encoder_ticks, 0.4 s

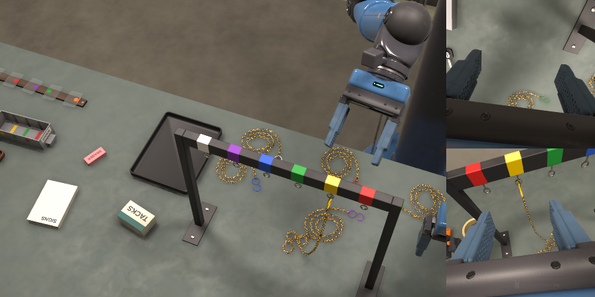R joints -18 -12 144 -26 -77 -158, 481 -189 305, 85 -18 -50, -21 -98 0, 70. L joints -24 24 86 0 -109 -157, 535 11 131, 2 -1 -100, -1 -100 1, 94. Torso joints 781. Camera 1057 -167 1098, -53 -24 -81, -31 95 -7
1848,1912,3685,1751,1175,252,70,1773,2322,3030,2049,809,267,94,781

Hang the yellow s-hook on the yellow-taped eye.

done
